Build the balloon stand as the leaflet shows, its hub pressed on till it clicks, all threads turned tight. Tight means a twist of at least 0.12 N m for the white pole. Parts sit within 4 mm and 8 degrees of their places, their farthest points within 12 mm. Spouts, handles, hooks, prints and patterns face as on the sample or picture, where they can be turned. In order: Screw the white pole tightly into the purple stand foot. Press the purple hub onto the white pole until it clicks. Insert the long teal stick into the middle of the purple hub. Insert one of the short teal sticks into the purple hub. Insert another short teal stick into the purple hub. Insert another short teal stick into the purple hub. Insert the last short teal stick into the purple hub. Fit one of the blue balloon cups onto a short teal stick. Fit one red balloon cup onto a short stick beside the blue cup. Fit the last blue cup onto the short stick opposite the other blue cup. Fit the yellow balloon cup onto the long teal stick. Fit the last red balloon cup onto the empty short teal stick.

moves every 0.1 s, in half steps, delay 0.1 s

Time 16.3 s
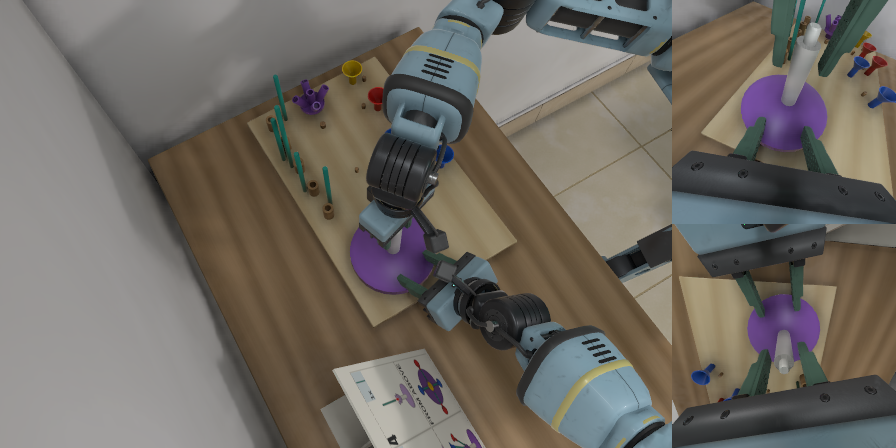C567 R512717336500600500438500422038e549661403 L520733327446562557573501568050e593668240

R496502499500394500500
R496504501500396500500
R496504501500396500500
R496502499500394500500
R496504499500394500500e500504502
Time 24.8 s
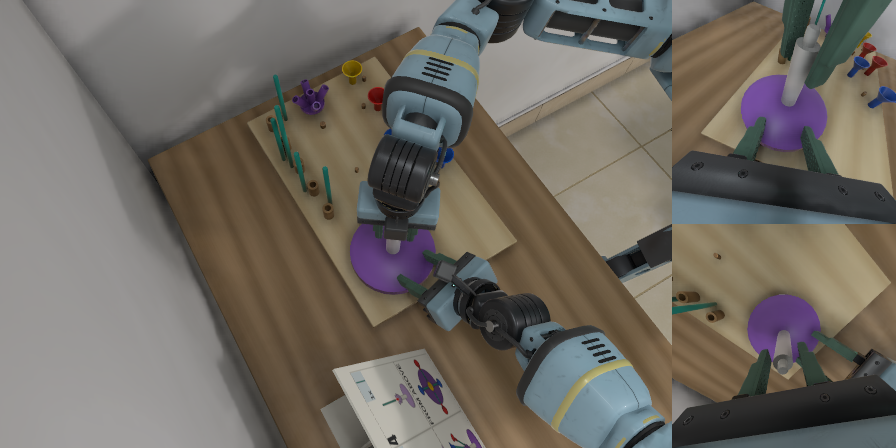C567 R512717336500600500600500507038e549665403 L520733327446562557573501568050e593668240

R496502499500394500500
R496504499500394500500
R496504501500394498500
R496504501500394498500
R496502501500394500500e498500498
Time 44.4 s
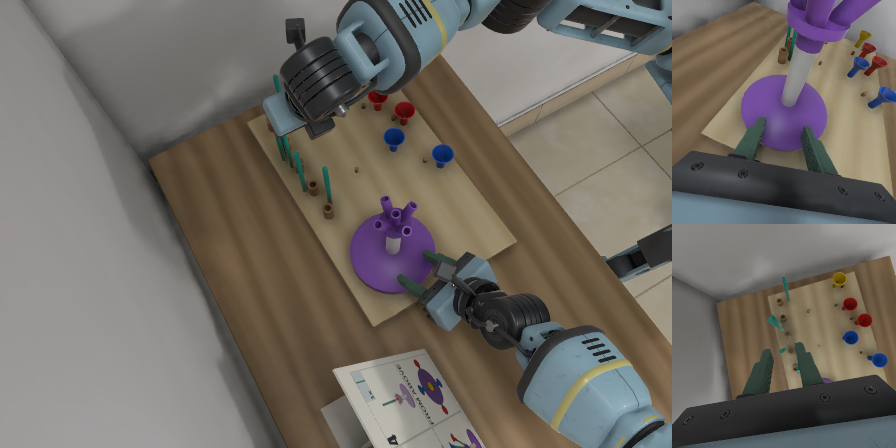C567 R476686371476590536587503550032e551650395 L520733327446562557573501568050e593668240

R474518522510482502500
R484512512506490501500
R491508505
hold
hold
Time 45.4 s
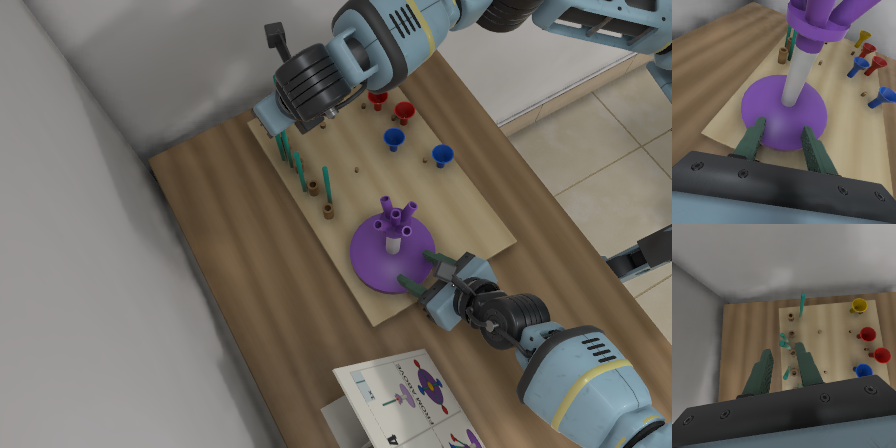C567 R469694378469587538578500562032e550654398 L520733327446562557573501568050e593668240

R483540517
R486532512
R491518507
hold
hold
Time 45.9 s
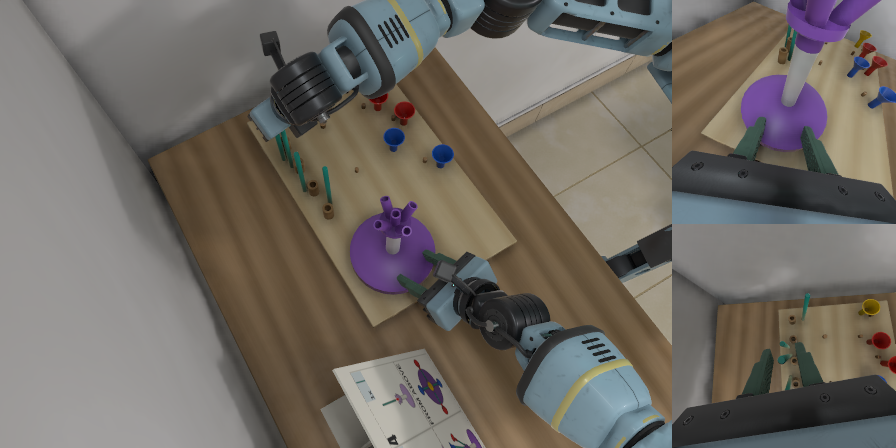C567 R466701382469587538578501562032e549658399 L520733327446562557573501568050e593668240

R496502499500500500468
R496504499
hold
hold
hold
hold
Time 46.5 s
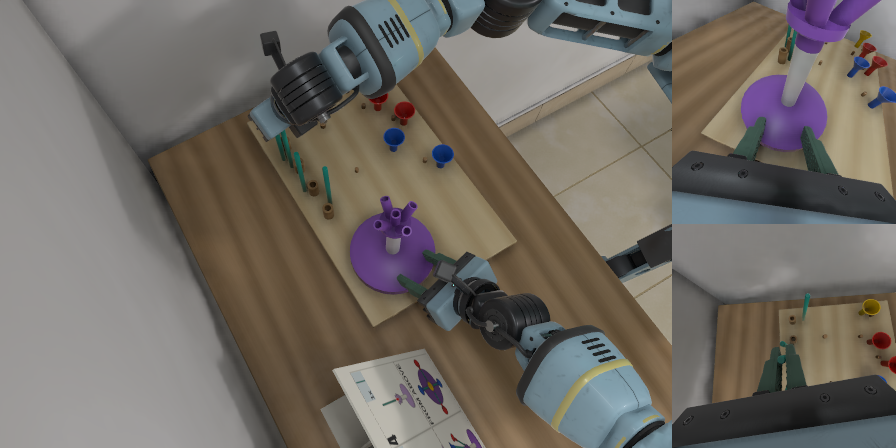C567 R466701382469587538578501562007e549658399 L520733327446562557573501568050e593668240

R496500499
R496482499
R498460500
R510446491500494500500
R524440480500486500500e515458521
R541436472500478500500
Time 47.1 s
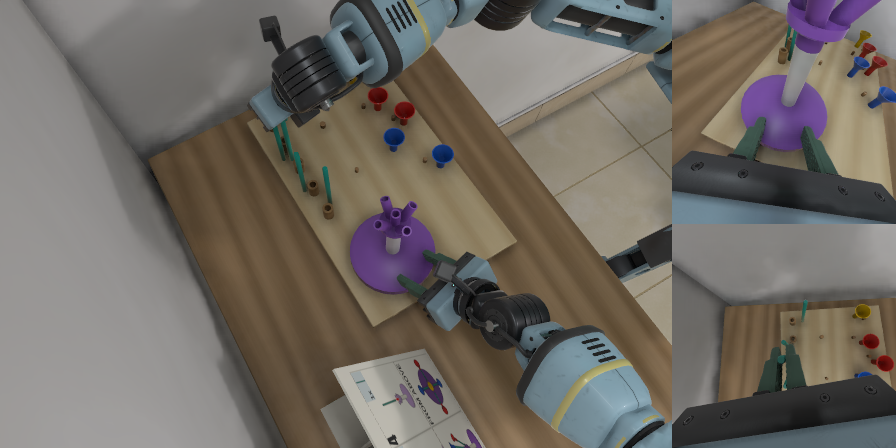C567 R469692380467587537576501565007e550654399 L520733327446562557573501568050e593668240

R552434466500474500500
R555430462500470498500
R553426462500468498500
R550426457500468498500
R548430453500468498500
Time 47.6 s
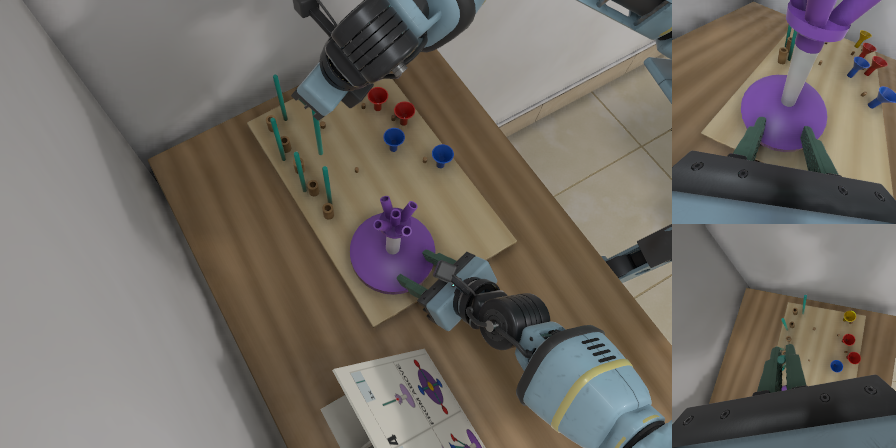C567 R484671370458587527555501583007e557643409 L520733327446562557573501568050e593668240

R548438441500468500500
R550448433500468500500
R551460423500466498500
R552474419500464498500e509476481
R550486419500466500500
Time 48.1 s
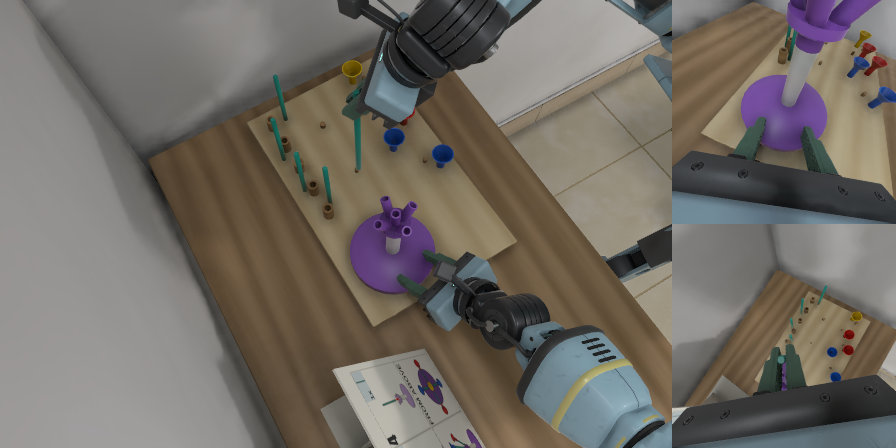C567 R501655350451586511523500597007e561634408 L520733327446562557573501568050e593668240

R545496424498470500500
R534506439498474498500
R521514461500482498500
R507510481
hold
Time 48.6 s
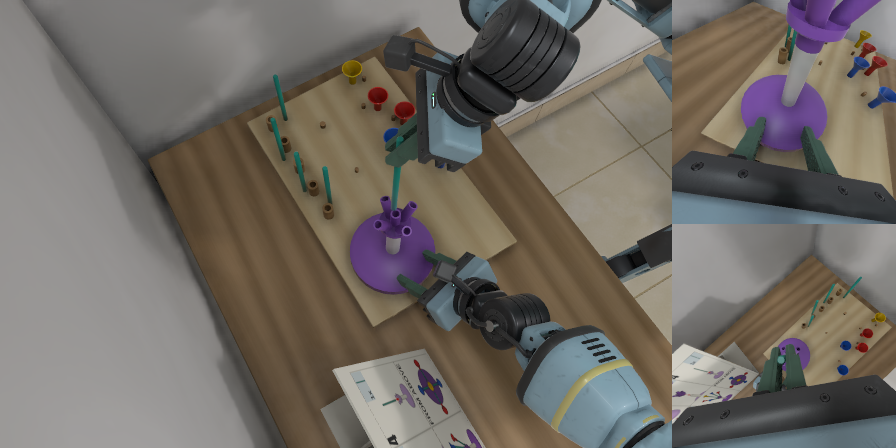C567 R510656336450587501503500600007e561633404 L520733327446562557573501568050e593668240

hold
hold
hold
R496512501
R496520501498500498500
R496522499
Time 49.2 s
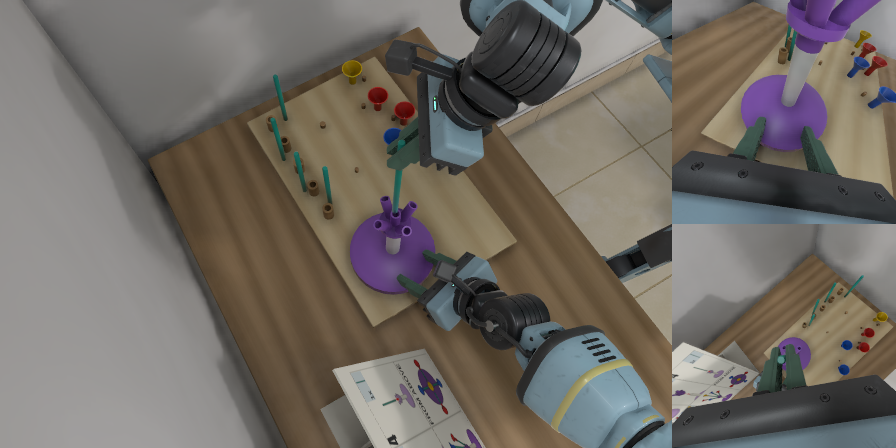C567 R510658336450587501503501600007e560634405 L520733327446562557573501568050e593668240

R496522499
R494528499
R494532499
R494538499
R492544499
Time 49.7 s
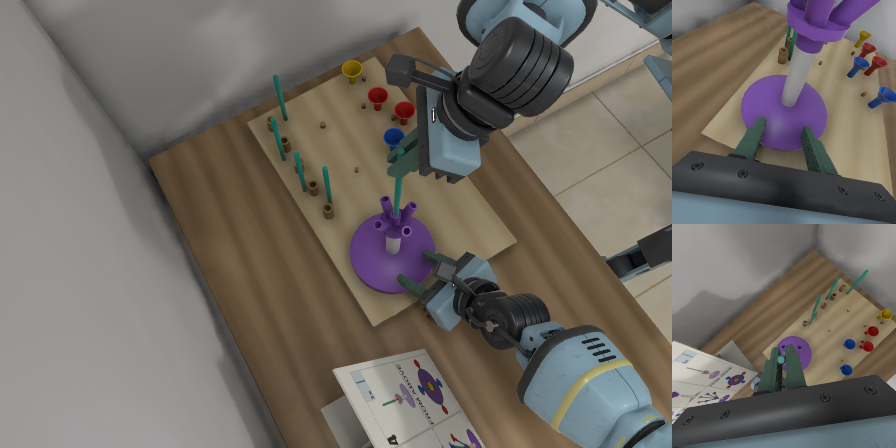C567 R510663336450587501503500600007e559636406 L520733327446562557573501568050e593668240

R492546499
R492542499
R492538497
hold
hold
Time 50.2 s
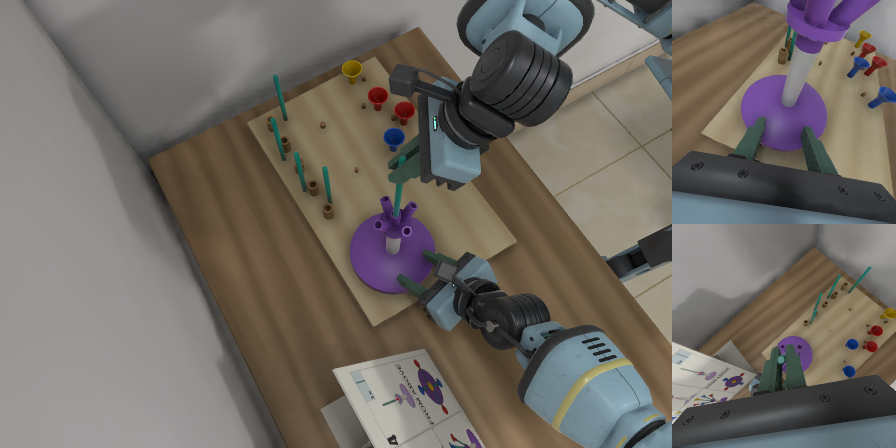C567 R511666336449586501503501600007e559637407 L520733327446562557573501568050e593668240

hold
R488530500
R490520500e500502502
R492512501e502496500
R494506501501500496524
R494504499
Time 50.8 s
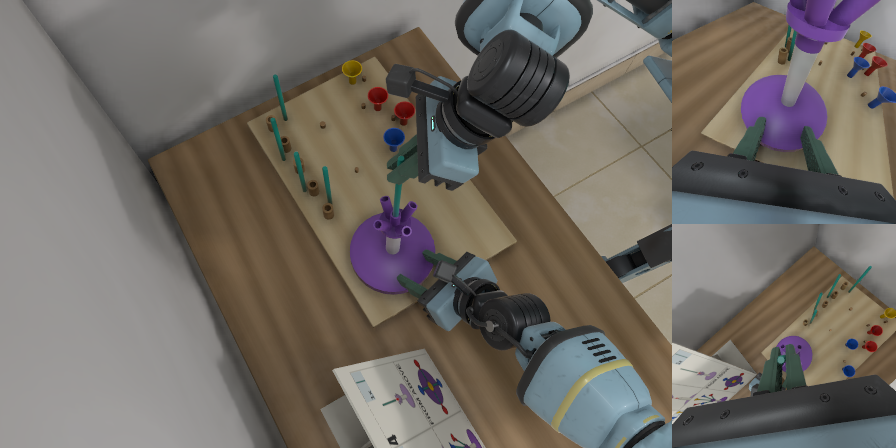C567 R510666336450587501503501600007e559636407 L520733327446562557573501568050e593668240

hold
hold
R498498502
R506482501
R518464501
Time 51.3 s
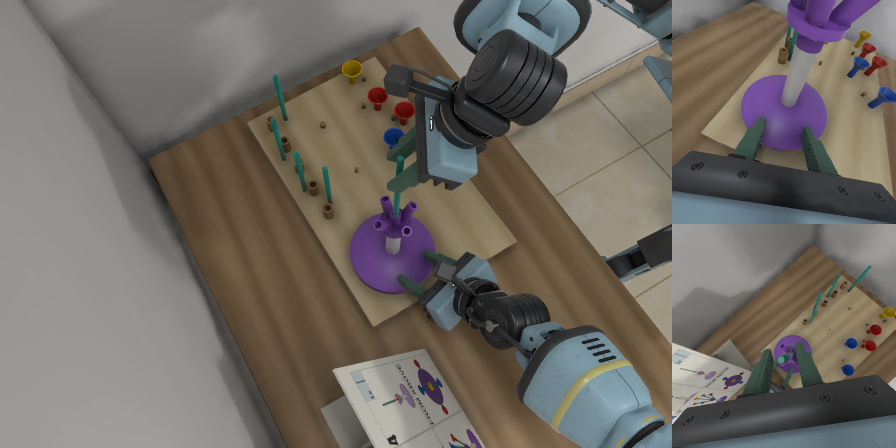C567 R511664336451587501503500600031e560636406 L520733327446562557573501568050e593668240

R532456505
R538458512
R534488530500500500500
R522522548
R502552563
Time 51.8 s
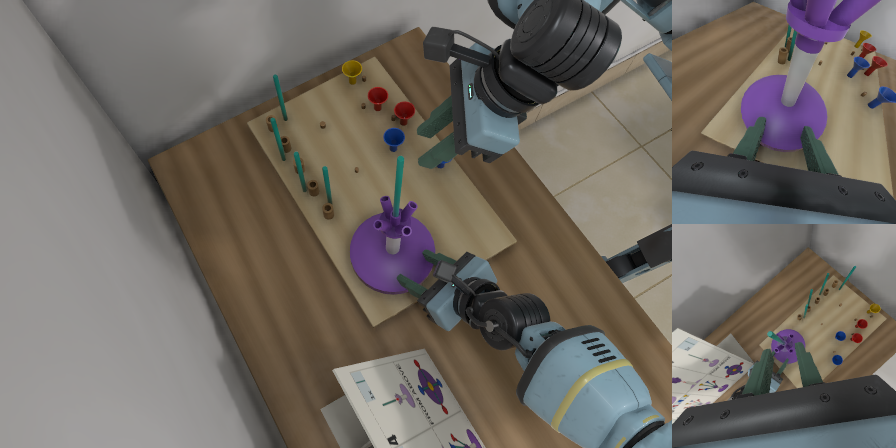C567 R521658342450587501503500600031e563634413 L520733327446562557573501568050e593668240

R481568568
R459572564e506544562
R442570557
R432568546500500500500
R427570537
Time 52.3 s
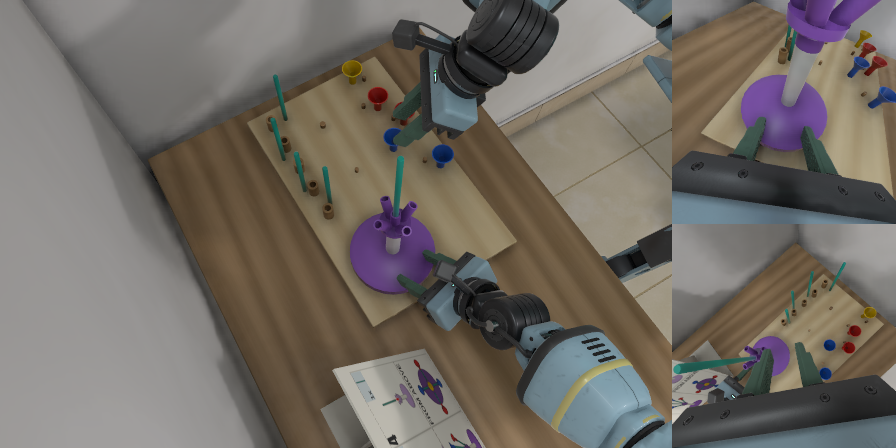C567 R511675357451587501503501600031e564643426 L520733327446562557573501568050e593668240

R425574524
R429578513
R439584500
R451584492e483524483
R465570490
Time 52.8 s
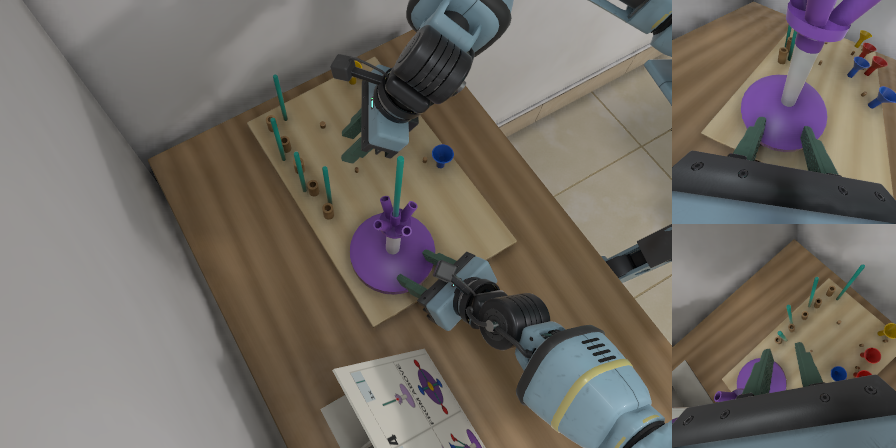C567 R494696361451587501503501600031e560654427 L520733327446562557573501568050e593668240

R479548491
R489526494
hold
hold
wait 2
R488518502
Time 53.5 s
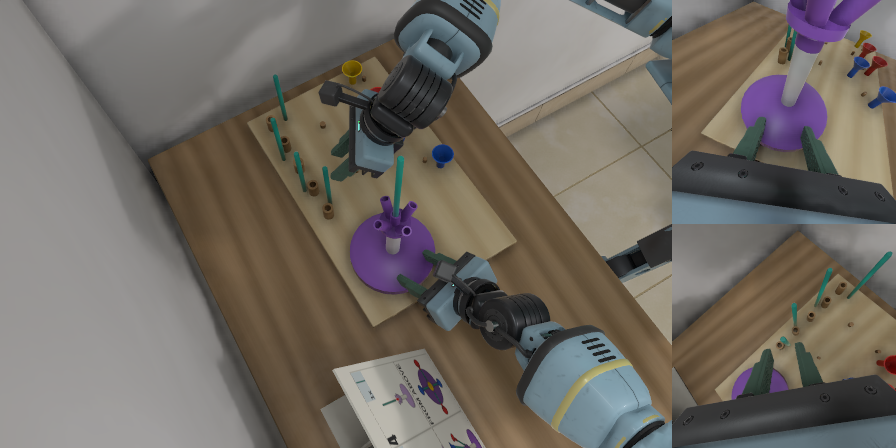C567 R490704360450587501503501600031e558657425 L520733327446562557573501568050e593668240

R479534503
R476544500
R474546500
R476542500
R480532501
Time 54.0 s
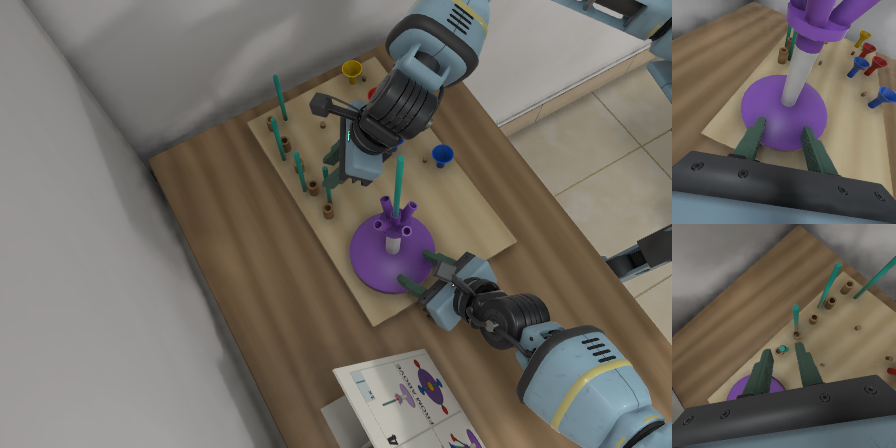C567 R486712360450587501503501600031e556661423 L520733327446562557573501568050e593668240

R488518500
hold
hold
R496504501500498500469
R496504501
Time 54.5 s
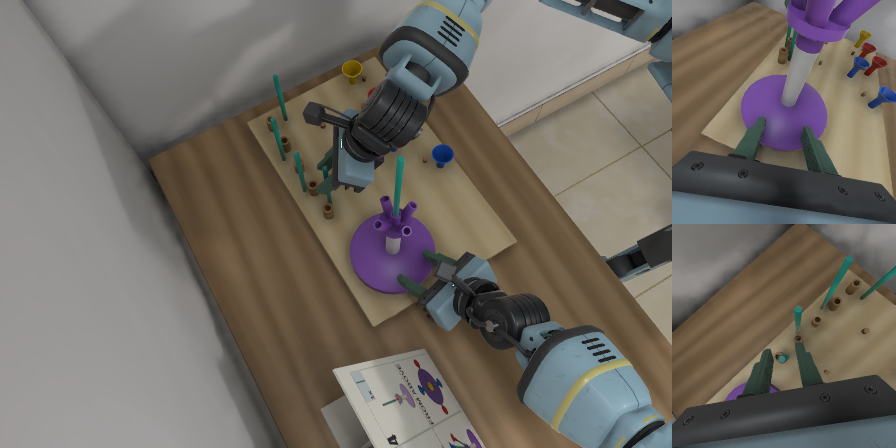C567 R484716360450587501503501600031e555663422 L520733327446562557573501568050e593668240

hold
hold
hold
hold
hold
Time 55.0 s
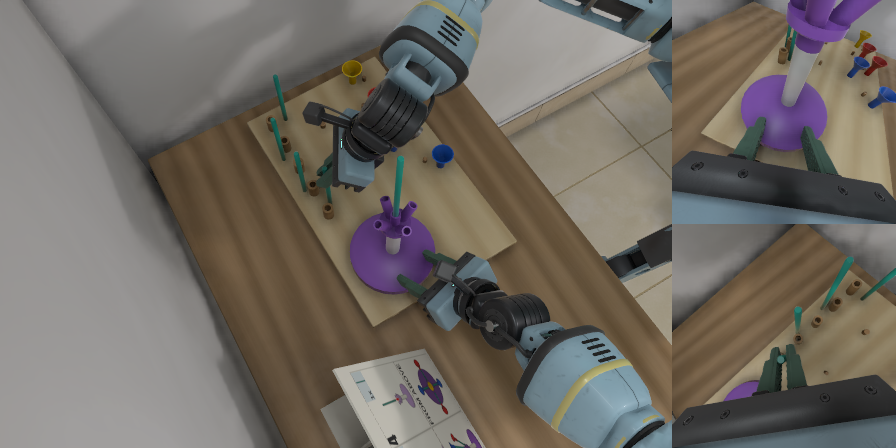C567 R483716360450587501502501600008e555663422 L520733327446562557573501568050e593668240

hold
R496500499
R496480499
R496456499498500500500
R498432500491498494500
R498414502481494491500
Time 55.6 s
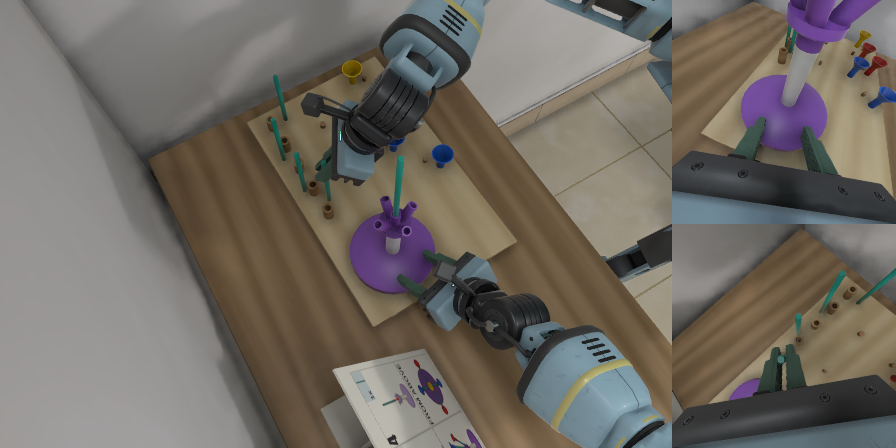C567 R484707360451587498502504600007e556660423 L520733327446562557573501568050e593668240

R495404507474490488500
R496406510470488485500e514480516
R509408506470490485500e515478517
R527416494472490487500e514484516
R546434477472490487500e515492521
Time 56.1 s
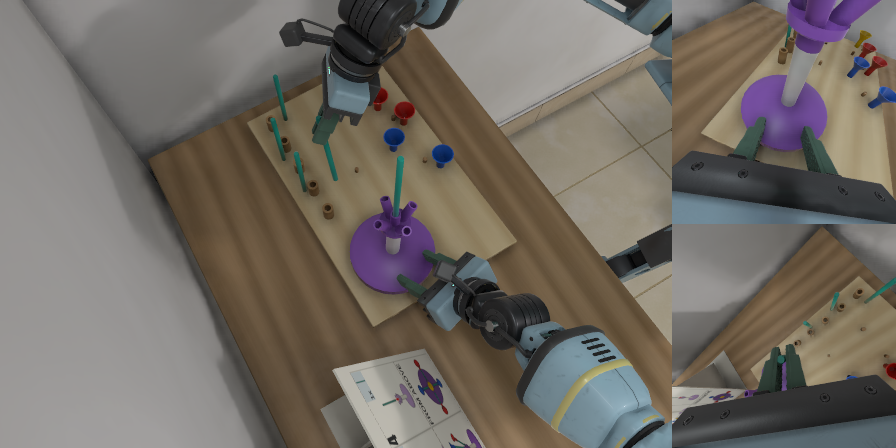C567 R487680361464588469494531595007e560655428 L520733327446562557573501568050e593668240

R560460467474490488500e516498525
R552484466479492491500
R537502474485496491500
R517510485493498495500
R503506494496498497500
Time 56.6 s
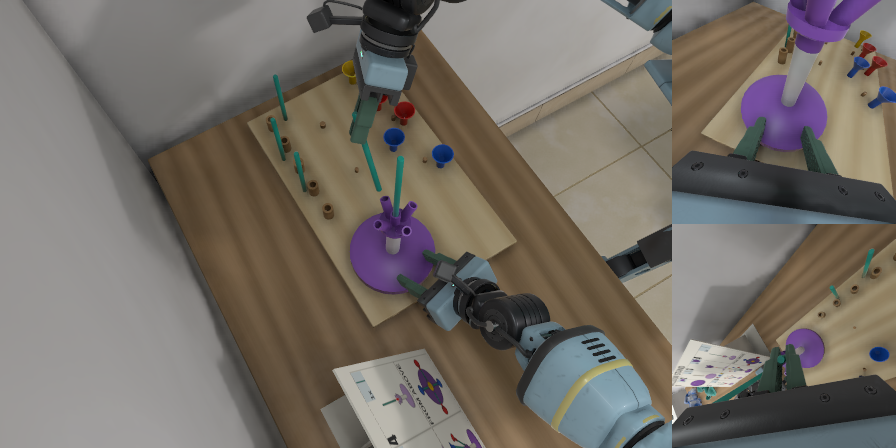C567 R499675354472584453492546588007e563655432 L520733327446562557573501568050e593668240

hold
hold
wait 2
R494504499
hold
hold
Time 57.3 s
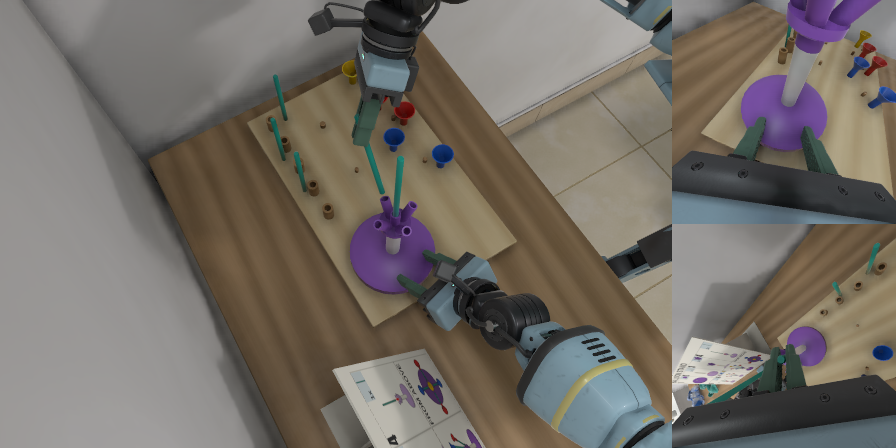C567 R500675353473584452491547588007e563656433 L520733327446562557573501568050e593668240

hold
R498512498
R501518494
R501520492
R501520492
R502524490
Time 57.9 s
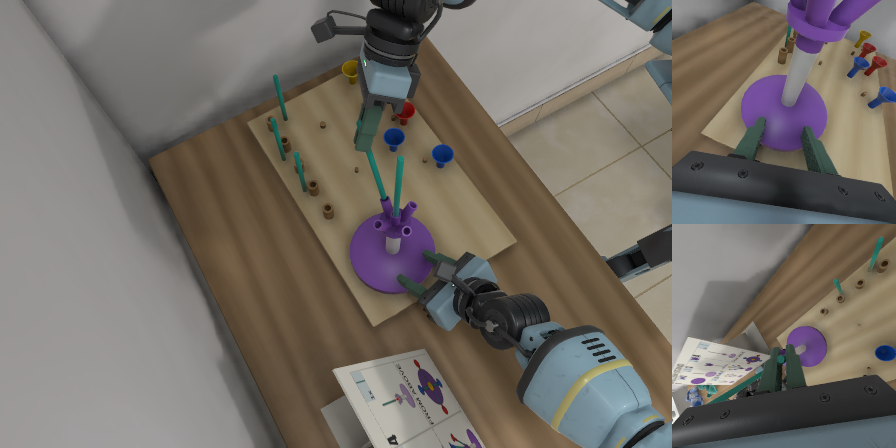C567 R500678352473584452491547588007e563657433 L520733327446562557573501568050e593668240

R502528486
R503538482
R504544478
R504546476
R502544478
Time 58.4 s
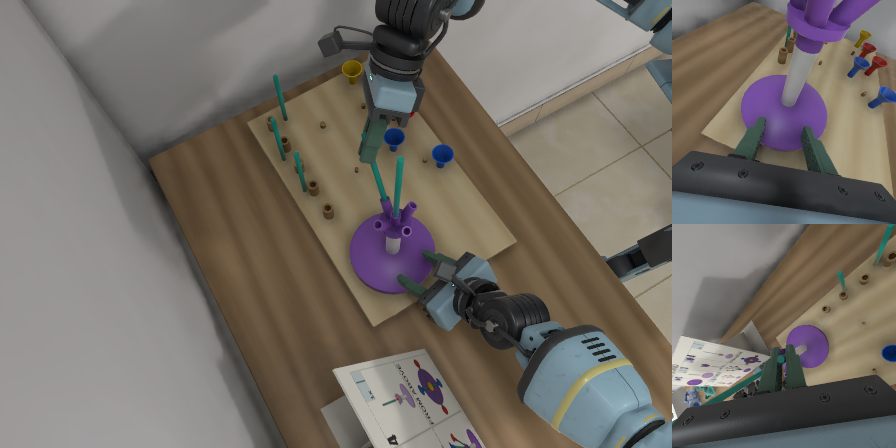C567 R502682350472583452491547588007e563659434 L520733327446562557573501568050e593668240

R501536482
hold
hold
R498528488
R497520491
R497512495
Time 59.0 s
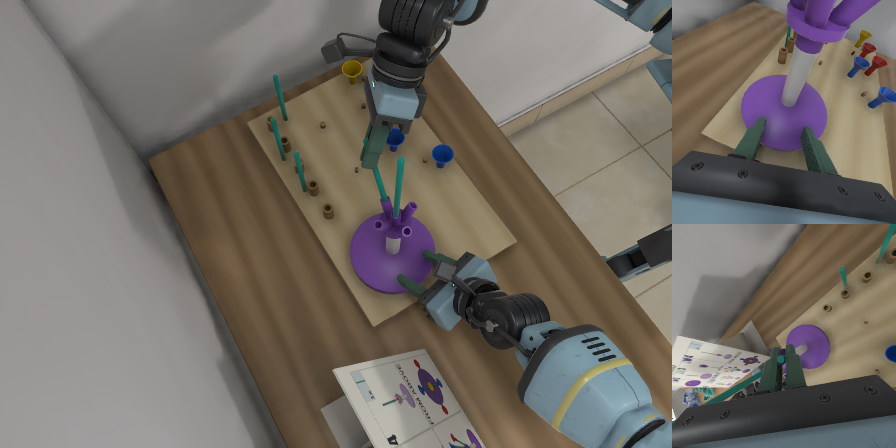C567 R502684349472583452491547588007e562659434 L520733327446562557573501568050e593668240

R496506499500498498524
hold
hold
hold
R498498502
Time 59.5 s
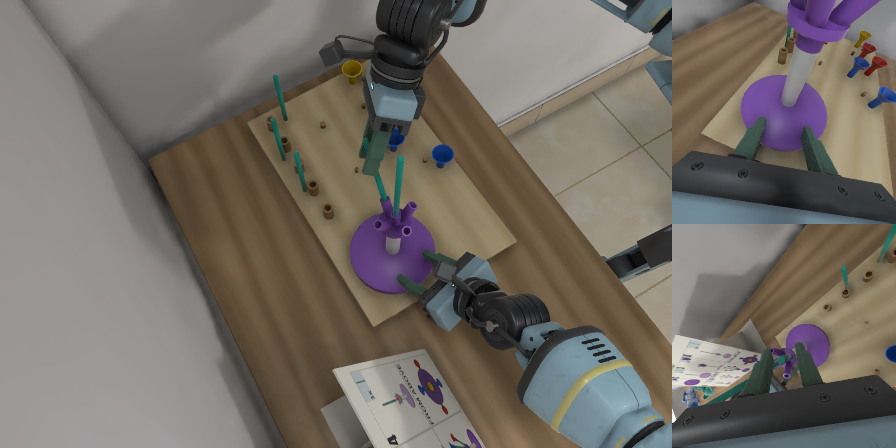C567 R502684349473584452491547588031e562659433 L520733327446562557573501568050e593668240

R500484510
R505466521
R499452532504500499500e510474504
R488448538510500500500
R467468543514498498500
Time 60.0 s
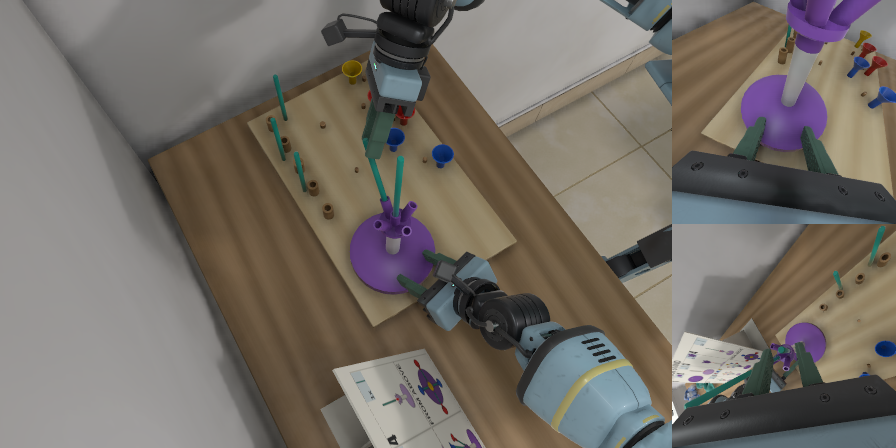C567 R503675355473585454491545589031e564655434 L520733327446562557573501568050e593668240

R446498546518498499500
R432534546522498500500
R428562541524498500500
R432578529526496500500
R440586519528496501500
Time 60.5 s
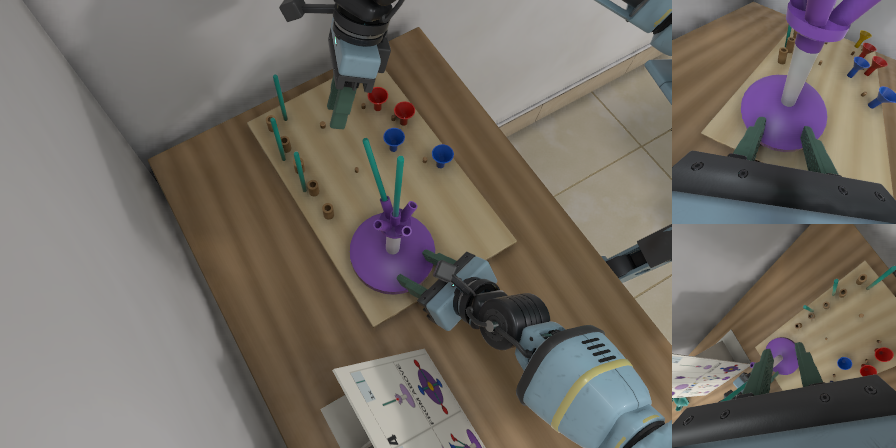C567 R488681366474592471489527596031e559655426 L520733327446562557573501568050e593668240

R446590509530496501500
R455586503528498501500e476512451
R468570497522498502500
R478546496516498501500
R488524498
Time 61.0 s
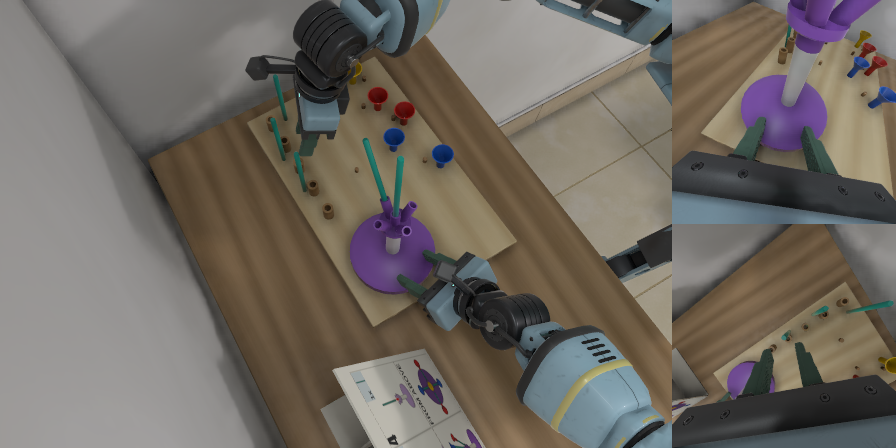C567 R477700368474596492486505599031e554658416 L520733327446562557573501568050e593668240

R494510499502500500500
hold
hold
R492520501
R488536500
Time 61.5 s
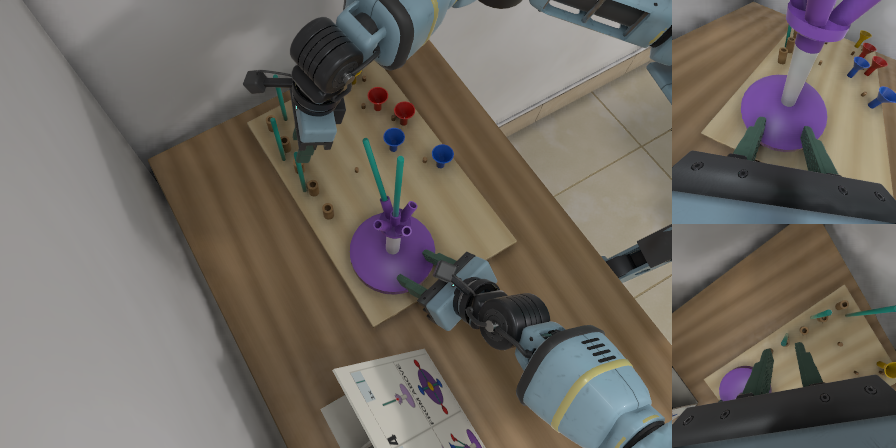C567 R476703367474597495485501599031e553659414 L520733327446562557573501568050e593668240

R484548497
R484550497
R486546498
R488536500
R492520499
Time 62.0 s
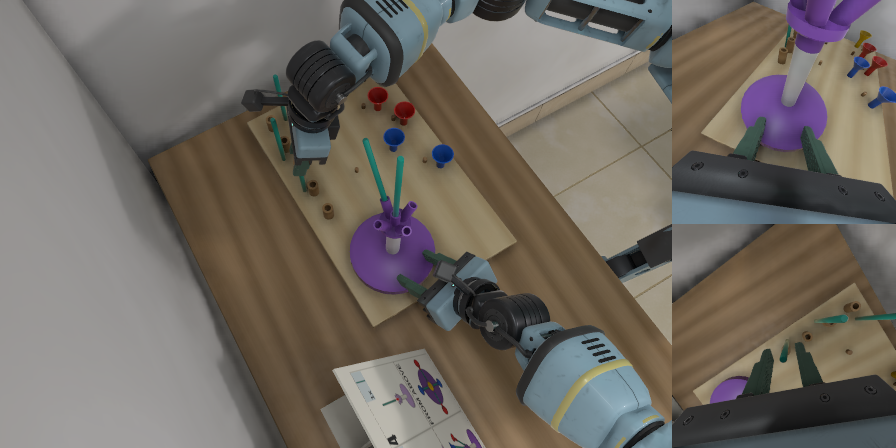C567 R473714367474597495485501599031e551664412 L520733327446562557573501568050e593668240

hold
hold
R496504501500500500469
hold
hold
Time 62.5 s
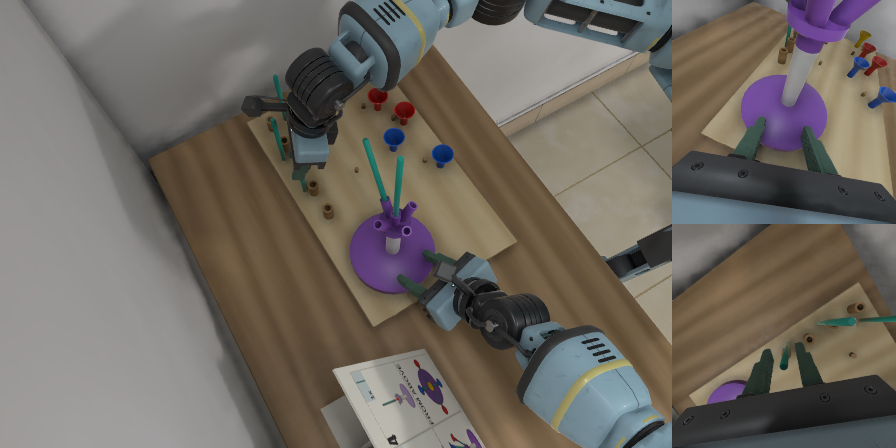C567 R473716367474596495485501599029e551665412 L520733327446562557573501568050e593668240

hold
hold
hold
R496500499
R496480499
R498458500
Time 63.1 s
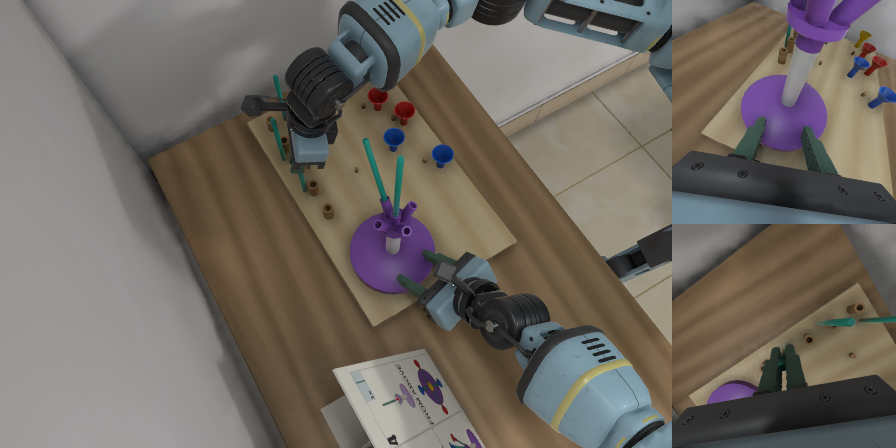C567 R472714367474596495485501599007e551665411 L520733327446562557573501568050e593668240

R503434505500502502500
R513416508497504504500
R531414509495506505500
R550422506493508507500e533460556
R565430501492508509500
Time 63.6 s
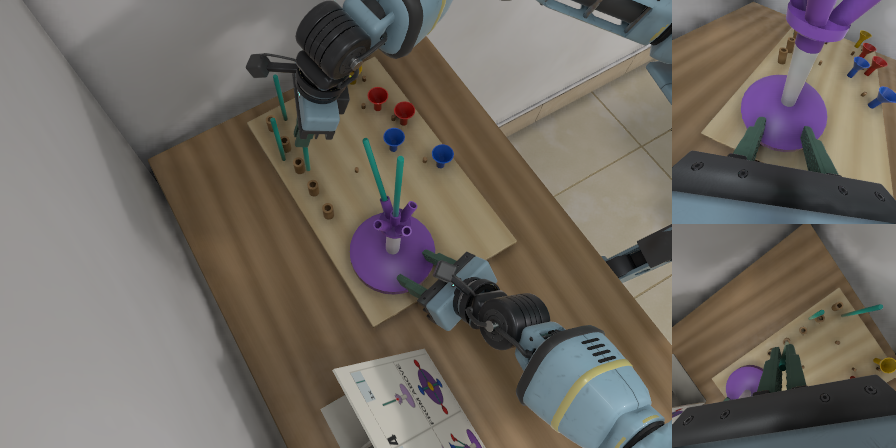C567 R478695368470595494489503599007e554658416 L520733327446562557573501568050e593668240

R572436494490508511500
R576444484490510513500
R579454476488512512500
R582462469488514512500
R581466463486514514500
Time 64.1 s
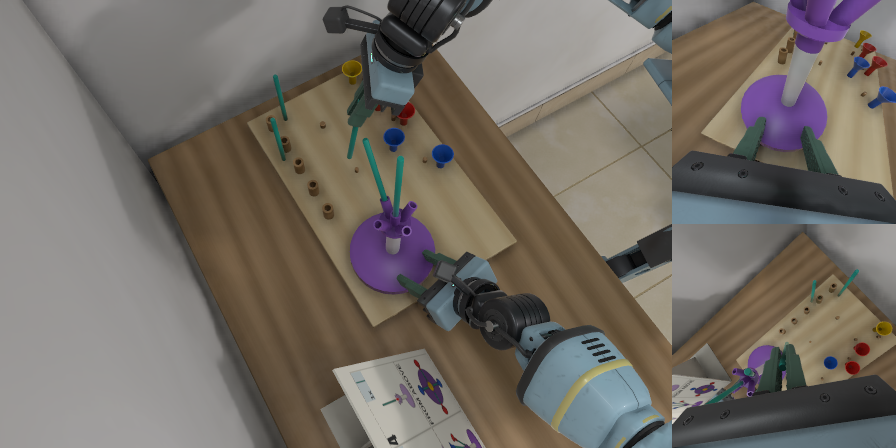C567 R503678364456589488499513599007e565651433 L520733327446562557573501568050e593668240

R580476456485514516500
R579484450485516518500
R576494448483516519500e497498493
R567502448483516517500e490498486
R548510457486512514500e491492482
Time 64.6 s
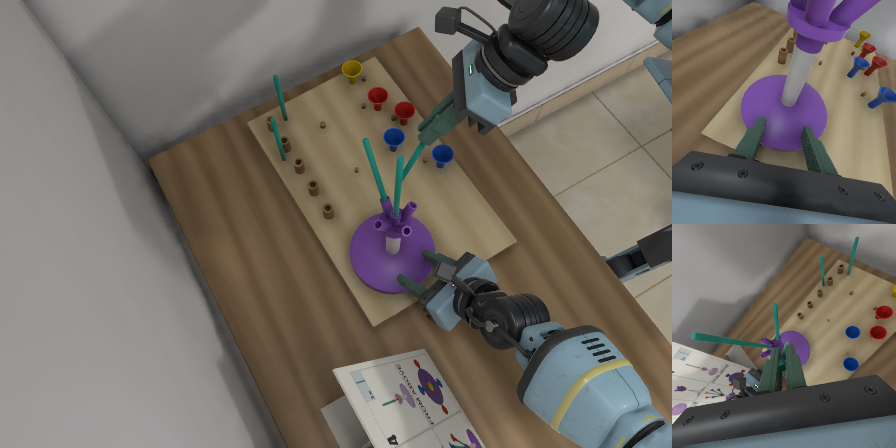C567 R525673350439578483510528595007e566649434 L520733327446562557573501568050e593668240

R525512470490508509500
R509510485495504503500
hold
R496502499500500500500
hold
R494504499
R492510499
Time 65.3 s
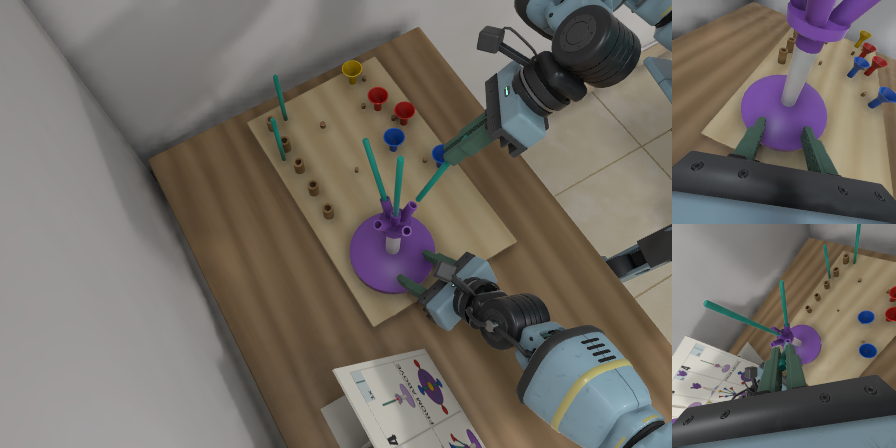C567 R529675346435574482512533594007e565648432 L520733327446562557573501568050e593668240

R488518498
R487522496
R487522496
R485522493
R483526493
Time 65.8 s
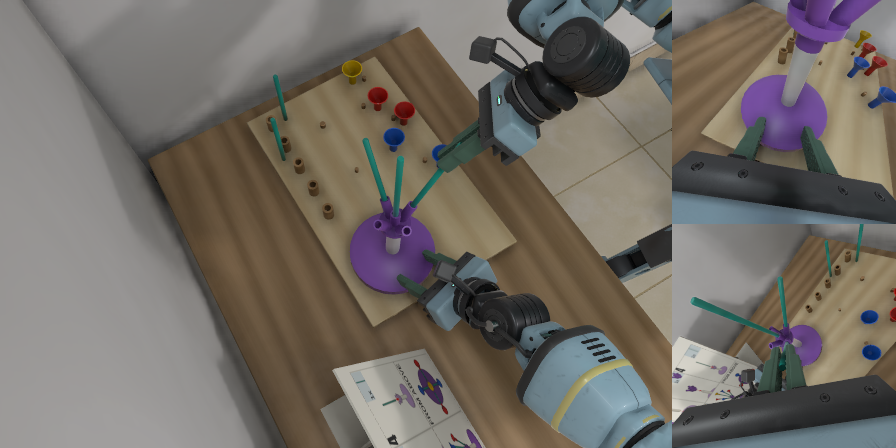C567 R527679345435574483512533594007e564650431 L520733327446562557573501568050e593668240

R481534491
R478538488
R478538488
R479534491
R479536491 L502532500
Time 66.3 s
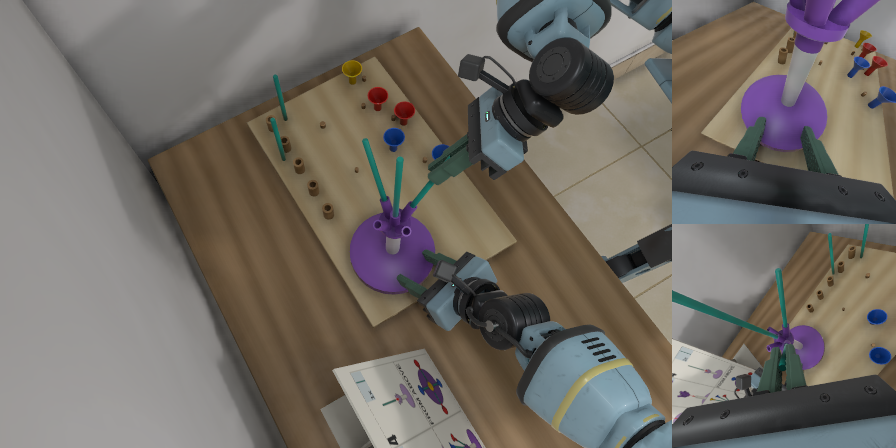C567 R525684344434573483512533594007e562652429 L520733327446562557573501568050e593668240

hold
hold
R483528495
R486520498
R490512498
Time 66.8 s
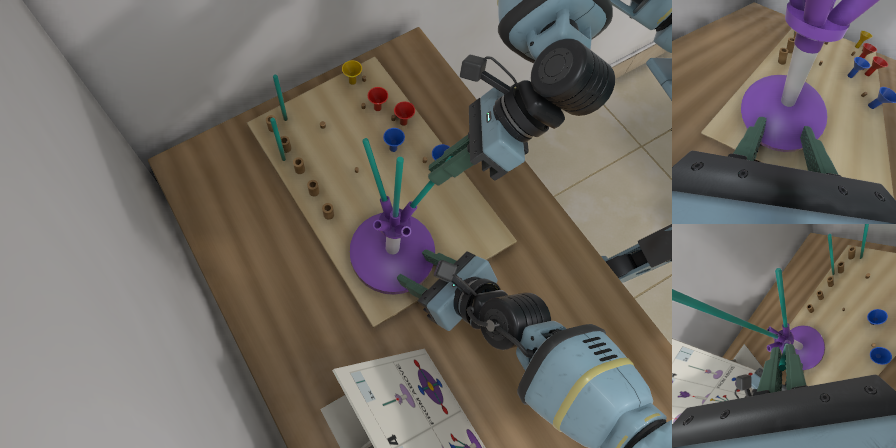C567 R525684344434573483512533594007e562652429 L520733327445562557573501569049e593669240

R494506499499498496524
R494506499
hold
R496502501500500500500
R498498502e505490505
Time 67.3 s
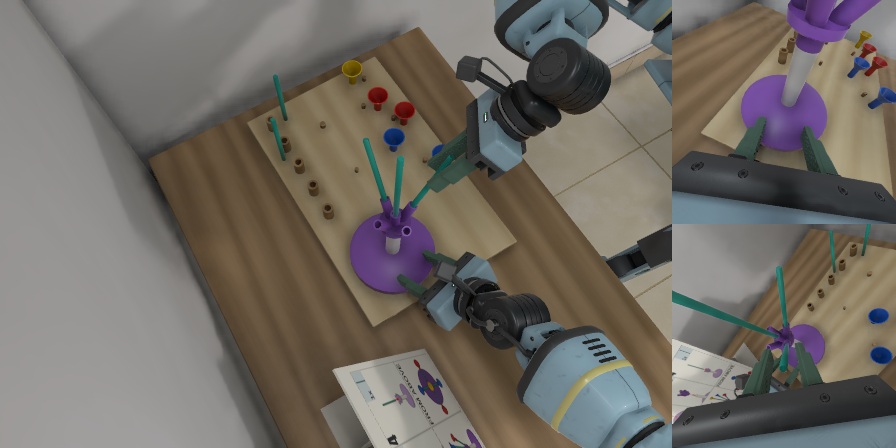C567 R524684343435574482512533594031e562652430 L520733327446562557573501569049e593669240

R510484504
R523468508
R522452514
R509444520502502500500
R480454535504502503500
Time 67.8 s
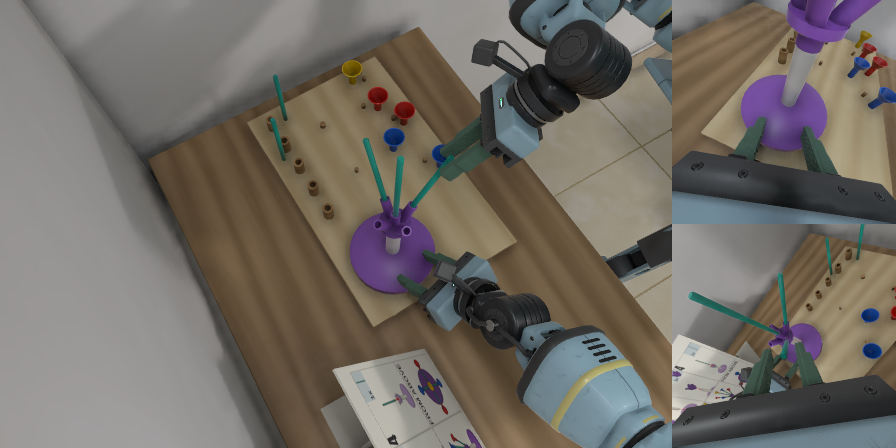C567 R529677346435574482512533594031e565649431 L520733327446562557573501569049e593668240

R455476551506502503500
R438502567506502503500
R429522573508502503500e523532544
R427538573510502504500e522534540
R427544571509504506500e518538535
